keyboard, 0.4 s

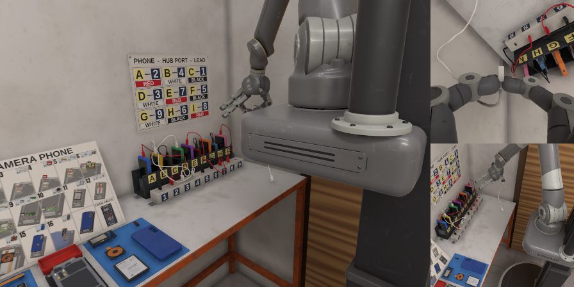R 152 189 1137, -6 92 39, -99 -1 -13, 1, tips 0 -15 157, 30 126 155, 0 10 160, -30 126 156. Base. Camera 1267, -1 27 96, 100 4 0

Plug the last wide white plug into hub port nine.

> a5 f52 w30 i3 q12 j3 x1
